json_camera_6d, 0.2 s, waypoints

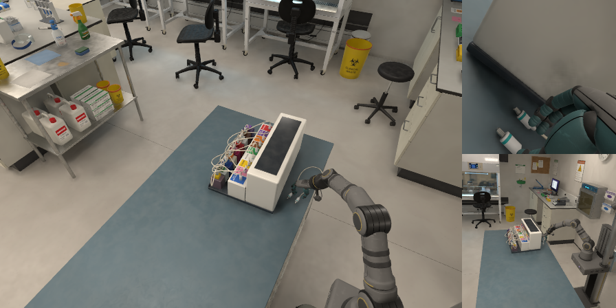R 320 190 1309, 1 69 72, -79 -44 43, 28, tips 13 18 104, 20 58 105, 5 59 105. Base. Camera 1977, -1 -69 -72
{"arm": {"position": [0.320, 0.190, 1.309], "rotation": [-0.615, 0.571, -0.544, -0.789, -0.439, 0.431], "gripper": 0.028, "thumb": [0.013, 0.018, 0.104], "index": [0.020, 0.058, 0.105], "middle": [0.005, 0.059, 0.105]}, "base": [0.000, 0.000, 0.000]}

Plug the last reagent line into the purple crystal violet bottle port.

{"arm": {"position": [0.320, 0.207, 1.324], "rotation": [-0.609, 0.574, -0.548, -0.793, -0.433, 0.427], "gripper": 0.022, "thumb": [0.013, 0.022, 0.104], "index": [0.020, 0.056, 0.105], "middle": [0.005, 0.057, 0.105]}, "base": [0.000, 0.000, 0.000]}
